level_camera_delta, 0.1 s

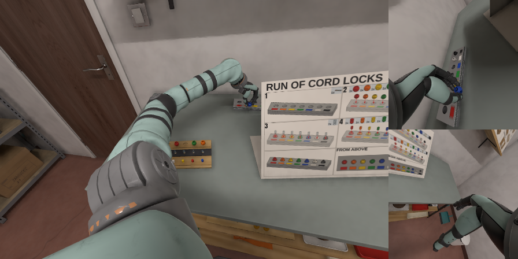R 405 237 -83, 0 100 0, 88 0 47, 81, tips 13 -10 103, 18 89 104, 3 90 105. L 185 450 615, 0 100 -2, -90 -1 -45, 13, tips 12 -27 105, 21 -52 106, 6 -52 105. Base. Head 62 39. Camera 514, -9 68 73, 99 13 0

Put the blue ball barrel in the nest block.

R500500500500500500500t500500500i500500500 L553500520502489500487t501497499i499503499m500500500 B500500500 E500500
